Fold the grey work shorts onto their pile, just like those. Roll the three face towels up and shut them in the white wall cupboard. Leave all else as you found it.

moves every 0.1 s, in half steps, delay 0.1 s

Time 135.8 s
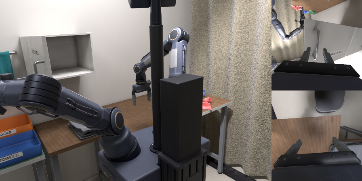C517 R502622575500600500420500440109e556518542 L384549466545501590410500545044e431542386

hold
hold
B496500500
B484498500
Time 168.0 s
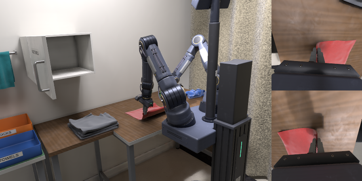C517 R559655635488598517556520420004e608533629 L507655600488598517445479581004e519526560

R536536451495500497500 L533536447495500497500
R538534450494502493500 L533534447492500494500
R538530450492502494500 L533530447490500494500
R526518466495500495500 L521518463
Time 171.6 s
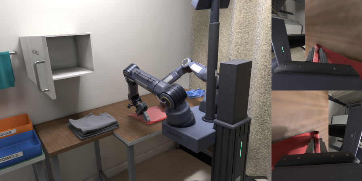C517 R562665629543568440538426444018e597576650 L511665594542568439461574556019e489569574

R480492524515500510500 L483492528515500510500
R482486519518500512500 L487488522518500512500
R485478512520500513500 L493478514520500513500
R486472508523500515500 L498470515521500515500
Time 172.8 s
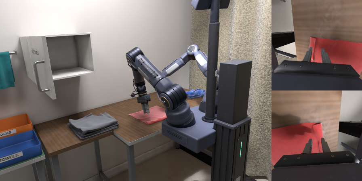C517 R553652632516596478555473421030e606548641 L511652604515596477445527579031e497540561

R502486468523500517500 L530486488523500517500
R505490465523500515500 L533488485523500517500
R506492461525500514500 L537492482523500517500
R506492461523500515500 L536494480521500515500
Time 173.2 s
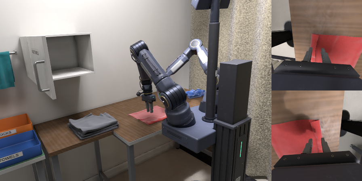C517 R553650626505600494557493418030e607538634 L518650601504600494443507582031e504531556

R505494472513500511500 L525496485515500508500
hold
hold
hold
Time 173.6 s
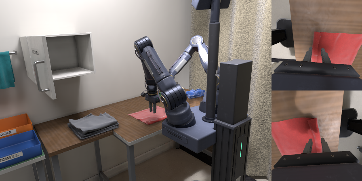C517 R554650622500600500557500418030e607534630 L521650600500600500443500582031e508528555

R509512495503498503495 L511512495503500503494
R517526493508498506500 L520524490508500506500
R519534495510498506500 L522532490510500506500
R514534496510498506500 L517534493510498506500
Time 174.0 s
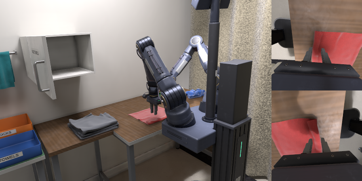C517 R556654622497600504558505419030e605534629 L524654598497600504443495582025e513527558

R510532499510498506500 L510534497508498506500
R506532498510498508500 L508534498508498506500
R504534499 L504534499507498504500
R500536500e469522508 L500536500
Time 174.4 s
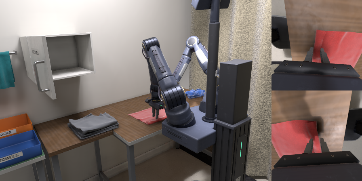C517 R557661622493599510559513420025e598535627 L525661598493599510442488581025e522529566

R499536502 L496536501501500502500
R497534505 L497534503
R499522502 L501522502
L500508500
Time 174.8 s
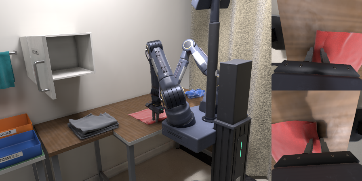C517 R557668623493599510559512420025e593540629 L524668599492599510442488581025e526534573

hold
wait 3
L499500498
L499502498
R501502498
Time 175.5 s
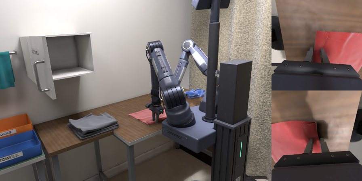C517 R557668623493599510559513420025e593540629 L524668599492599510442487581025e526534573

R501502498500500500497 L502502499500500500497
R501502498502500501500 L501502498502500501500
R499500498505500505500 L501502498507500504500
R501500498510500508497 L501502498510500508500
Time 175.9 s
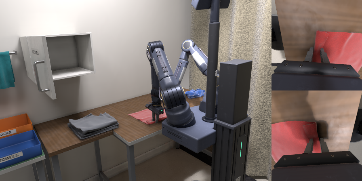C517 R557668623491599512558515420022e592539628 L524668599491599512442485580022e530534574

R502502499513500509497 L501502498513500509497
R501502498
R499500498503500503497 L499500498503500503497
R499502498
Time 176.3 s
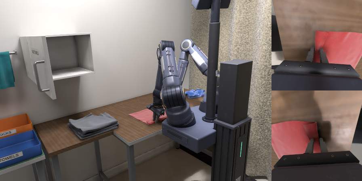C517 R557668623487597518557522421017e590538625 L524668599487598518443478579017e544535576

R499502498500500500497 L499502498500500500497
hold
R499500498500500500497 L500502500500500500497
hold
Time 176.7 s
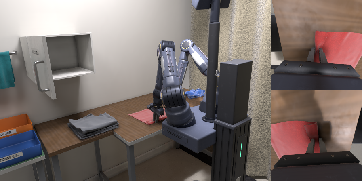C517 R557668622487597518557522421013e590538625 L524668599487598518443478579013e544535576

R500502500500500500497 L502502499500500500497
hold
R500502500500500500497 L499502498500500500497
hold
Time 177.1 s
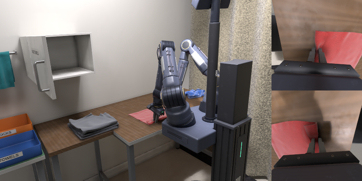C517 R557668623487597518557523421009e590538626 L524668599487598518443478579009e544535576

R501502498499500498497 L499502498500500500497
hold
hold
hold
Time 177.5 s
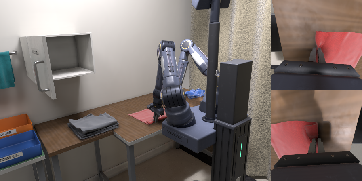C517 R557668623487597518557522421006e589538625 L524668599487598518443478579007e544535576

R503492497492500494500e509494502 L503494495490500494500
R503482497484500488500e525492508 L502484493485500490500
R499476496479500485500e542500524 L497476497480500487500
R500480494477500483500e549516543 L499478496477500485500
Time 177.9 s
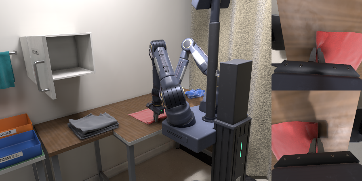C517 R557666622494599510558511420004e594537627 L525666598493599509442489581005e523533571

R502482493474500482500e547528550 L501478496474500482500
R503484495472500481500e535534546 L503482495474500480500
R503484495472500481497e526536541 L503484497474500480500
R501484498472500481500 L504486499474498480500
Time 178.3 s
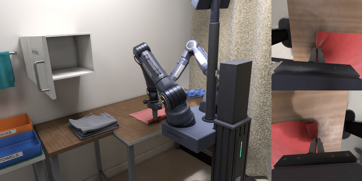C517 R557662622507599491558489419004e602543636 L525662598506599491442511581005e503538565

R501488498474498482500 L501488498474498480497
R501490498474500482507 L499488498474500480500
R501490498474500482500 L501490498474500480500
R501492498472500481507 L502492499474500480507
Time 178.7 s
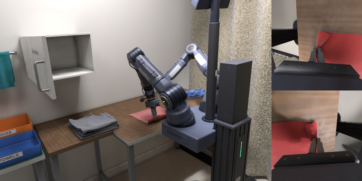C517 R557660621520594473555466424003e602550641 L525660598520594473445534576004e495545565

R501494498472500481500 L501494498474500482507
R499496498474500480500 L501496498474500482500
R500496500474500482500 L501496498472500483500
R502496499474500482500 L500496500472500483500
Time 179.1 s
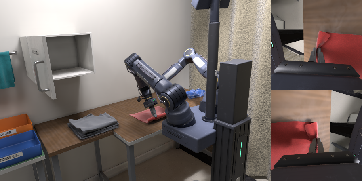C517 R557659621532584456549445432004e599560645 L525659598531584456451554568005e492554569

R502494499474500480500 L500494500474500480500
R501494498474500480500 L501496498474500480500
R499496498474500482500 L501496498474500482500
R500496500474500482500 L499496498472500483500
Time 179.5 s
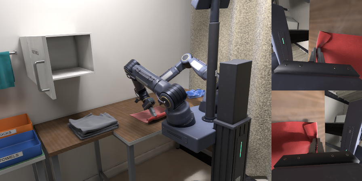C517 R557658622543569441541428444004e594570647 L525658598542569442459572556005e491565574

R500496500474500482500 L498496501474500482500
R500496500474500480500 L500496500474500480500
R500496500474500480500 L500496500474500482500
R500496500474500480500 L500496500472500483500
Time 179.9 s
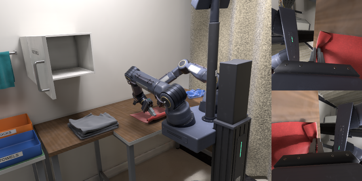C517 R557657622551551430530414459004e589581647 L524657599550551430470586542005e491577579

R500496500479500485500 L499496498479500485500
L501498498490500492500
hold
hold
